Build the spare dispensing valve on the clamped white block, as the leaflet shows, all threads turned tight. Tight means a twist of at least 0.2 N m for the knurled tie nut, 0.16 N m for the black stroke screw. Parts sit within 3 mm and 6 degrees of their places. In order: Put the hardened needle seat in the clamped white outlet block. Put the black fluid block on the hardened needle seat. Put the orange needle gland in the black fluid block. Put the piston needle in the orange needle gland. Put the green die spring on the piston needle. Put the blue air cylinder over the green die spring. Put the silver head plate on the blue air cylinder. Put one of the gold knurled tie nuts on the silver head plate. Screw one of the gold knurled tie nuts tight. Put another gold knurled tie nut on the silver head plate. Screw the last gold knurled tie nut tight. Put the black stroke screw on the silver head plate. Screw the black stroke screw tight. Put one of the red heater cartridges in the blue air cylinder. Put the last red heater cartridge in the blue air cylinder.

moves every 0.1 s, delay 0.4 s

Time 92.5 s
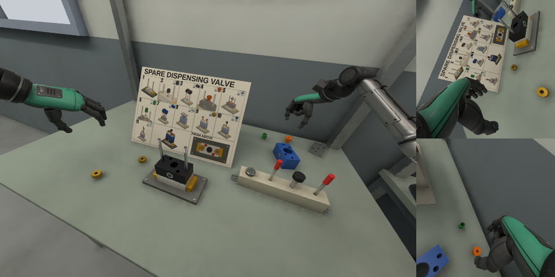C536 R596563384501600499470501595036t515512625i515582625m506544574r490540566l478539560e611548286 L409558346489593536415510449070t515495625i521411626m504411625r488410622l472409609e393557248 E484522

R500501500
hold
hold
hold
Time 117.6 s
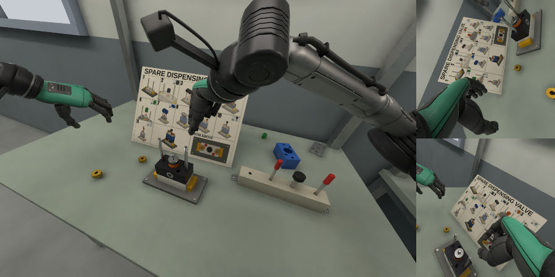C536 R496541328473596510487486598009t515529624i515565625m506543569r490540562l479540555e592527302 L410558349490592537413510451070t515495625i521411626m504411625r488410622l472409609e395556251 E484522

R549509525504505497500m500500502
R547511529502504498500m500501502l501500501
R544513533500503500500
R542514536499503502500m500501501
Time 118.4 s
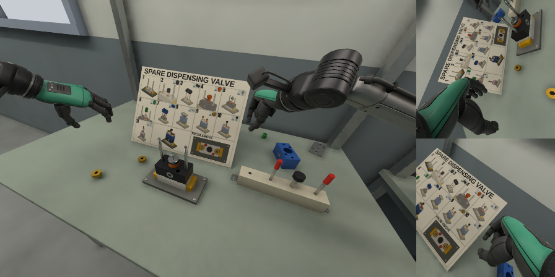C536 R538548348486596524497475597010t515529624i515565625m506543574r490540566l479539559e618532277 L410558349490592537413510451070t515495625i521411626m504411625r488410622l472409609e395556251 E484522

R535516543497503506500
R535517543497503506500
R535517543496503506500
R534518541496503506500e490502517
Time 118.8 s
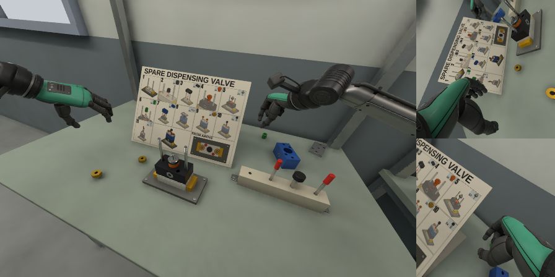C536 R553555365481596520502480598010t515529624i515565625m506543574r490540566l479539559e621534273 L410558349490592537413510451070t515495625i521411626m504411625r488410622l472409609e395556251 E484522

R527523534497502504500e491500514
R520526525499502503500e492502513
R510525514e495506508
R503521506500501501500
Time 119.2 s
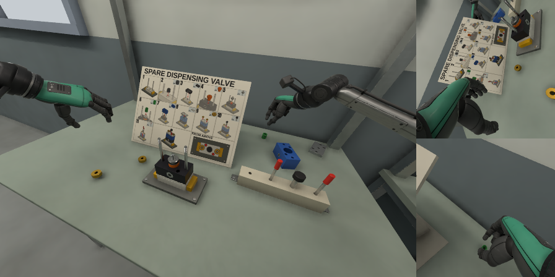C536 R568562383474595515507486599010t515529624i515565625m506543574r490540566l479539559e619536277 L410558349490592537413510451070t515495625i521411626m504411625r488410622l472409609e395556251 E484522

R499511501
hold
hold
R500500500
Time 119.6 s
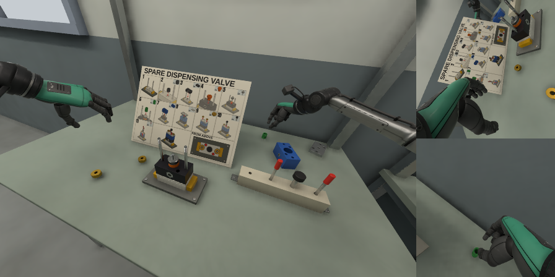C536 R576572392471595513510489599010t515529624i515565625m506543574r490540566l479539559e616537281 L410558349490592537413510451070t515495625i521411626m504411625r488410622l472409609e395556251 E484522

R500501500t500497500i500503500
R500507500t500494500i500506500
R499514500
R499519500
R499520500
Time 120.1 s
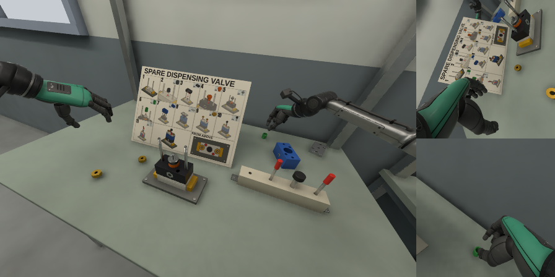C536 R575574392471595514510489599010t515529624i515565625m506543574r490540566l479539559e616537282 L410557349490592537413510451070t515495625i521411626m504411625r488410622l472409609e395556251 E484522

R499519499
R499514500
R499508500500499500500
R500502500
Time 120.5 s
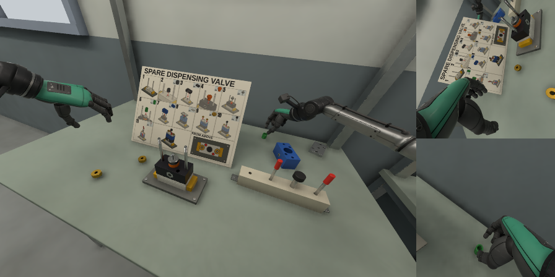C536 R575579392471595514510489599018t515524624i515570625m506543574r490540566l479539559e616538282 L410558349490592537413510451070t515495625i521411626m504411625r488410622l472409609e395556251 E484522

hold
hold
Rt501505500i500495500
hold
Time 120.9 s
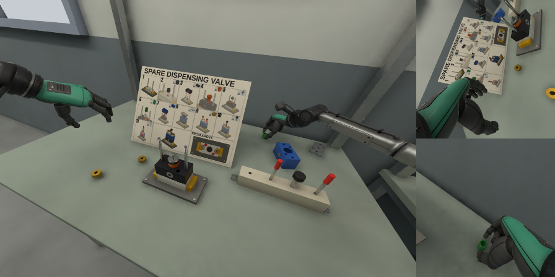C536 R575585392471595513510489599019t515524624i515571625m506543574r490540566l479539559e615540282 L410558349490592537413510451070t515495625i521411626m504411625r488410622l472409609e395556251 E484522

Rt500505500i500495500
Rt500504500i500495500
Rt500503500i500495500
Rt500503500i500494500
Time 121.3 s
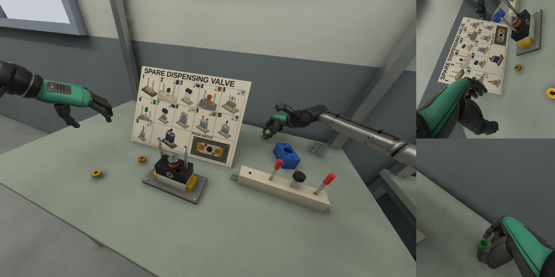C536 R575585392471595513509489599015t515526624i515568626m506543574r490540566l479539559e615540282 L410558349490592537413510451070t515495625i521411626m504411625r488410622l472409609e395556251 E484522

Ri500496499
Rt500509498i501491497m500500498r500500498l500500499
Rt501515495i502486494m500500497r500500497l500500497
Rt502517494i503485494m500500497r500500497
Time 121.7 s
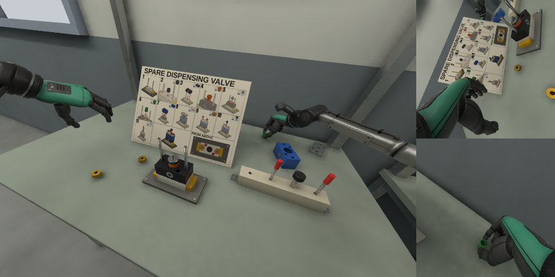C536 R575585392471595513509489599009t515530624i515563626m506543574r490540566l479539559e615540282 L410558349490592537413510451070t515495625i521411626m504411625r488410622l472409609e395556251 E484522

Rt502518494i503484495m500500497r500500497l501500498
Rm500500497r500500497l501501498
Rm500500497r500500497l501501498
Ri502483494m500500497r500500497l500500498
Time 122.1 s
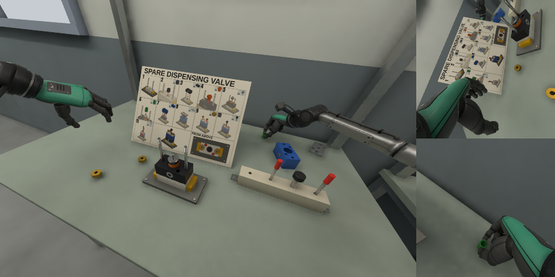C536 R575585392471595513509489599007t515531624i516561625m507544572r490540564l479540557e615540282 L410558349490592537413510451070t515495625i521411626m504411625r488410622l472409609e395556251 E484522

Rm500500497r500501497l500500498
R500494499
R499484498t503517495m500500497r500501498l500501498
R494474492
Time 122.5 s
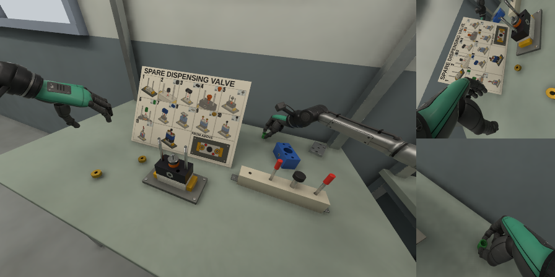C536 R575585392471595513509489599006t515531624i516561626m507544568r490540560l479540554e615540282 L410558349490592537413510451070t515495625i521411626m504411625r488410622l472409609e395556251 E484522

R485467482500499500500
R477468472500498500500m500501498r499501499l500501499
R471472465500497500500
R468476461500496500500
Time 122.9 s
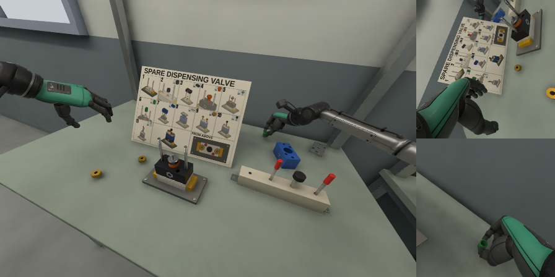C536 R575581391471595513509489599006t515531624i516561625m507544565r490541557l479541552e616539281 L410558349490592537413510451070t515495625i521411626m504411625r488410622l472409609e395556251 E484522

R467477460500496500500r500502499
R466477460499496501500
R466477460499496501500
R466478460499497500500
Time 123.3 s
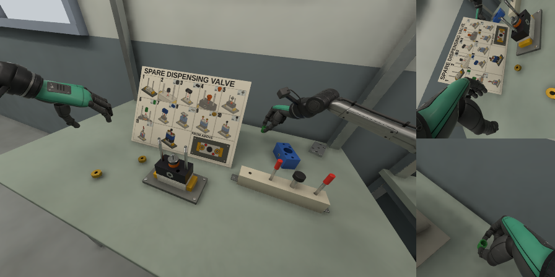C536 R565569379470595513507489599007t515531624i516561625m507545562r490542556l478542551e619537277 L410558349490592537413510451070t515495625i521411626m504411625r488410622l472409609e395556251 E484522

R466478460499497500500
R465478460499496500500
R464479462500496500500
R460481464500496500500e494494514
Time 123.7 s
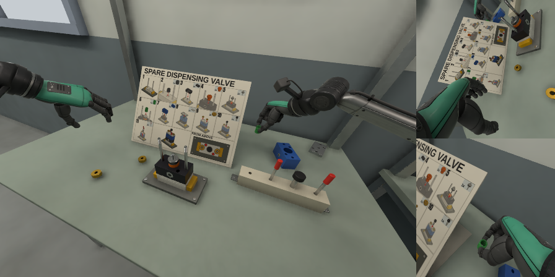C536 R551560363469595512502488599007t515531624i516561625m507545562r490543556l478542551e622535272 L410558349490592537413510451070t515495625i521411626m504411625r488410622l472409609e395556251 E484522

R457482467499496501500
R454484471499496501500
R452487474499496500500
R450489477499496500500
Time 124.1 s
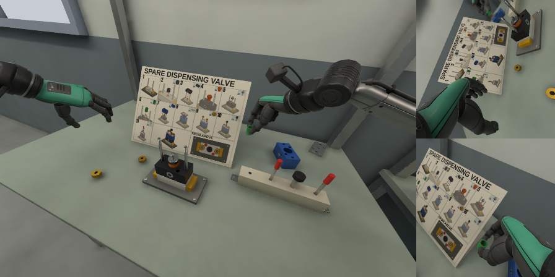C536 R536551347469595511497488599007t515531624i516561625m507545562r490543556l478542551e621533272 L410557349490592537413510451070t515495625i521411626m504411625r488410622l472409609e395556251 E484522

R448490480500496500500
R447492483500496500500e460489537
R446493485500496501500e455488534
R448496486500497501500e457489529
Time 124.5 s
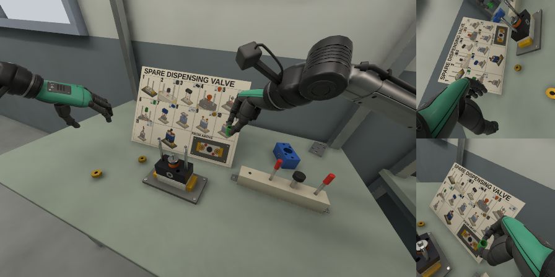C536 R517546335468595508492489599007t515531624i516561625m507545562r490543556l478542551e614531283 L410558349490592537413510451070t515495625i521411626m504411625r488410622l472409609e395556251 E484522

R452504487500497501500
R464513490
R480524494
R493528497500499500500
